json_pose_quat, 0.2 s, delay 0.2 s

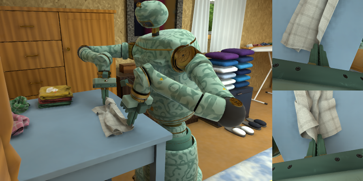R 411 -34 847, 11 26 -96, 99 -8 9, 2. L 410 234 850, 12 -34 -93, -99 -9 -9, 2. Base. Camera 748 876 1204, -47 -83 -30, -87 50 -1
{"right": {"position": [0.411, -0.034, 0.847], "rotation": [0.058, -0.723, -0.675, -0.131], "gripper": 0.002}, "left": {"position": [0.410, 0.234, 0.850], "rotation": [0.087, 0.722, -0.667, 0.161], "gripper": 0.002}, "base": [0.000, 0.000, 0.000]}

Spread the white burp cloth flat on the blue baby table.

{"right": {"position": [0.408, -0.034, 0.843], "rotation": [0.059, -0.723, -0.676, -0.131]}, "left": {"position": [0.407, 0.234, 0.846], "rotation": [0.089, 0.723, -0.666, 0.159], "gripper": 0.000}}
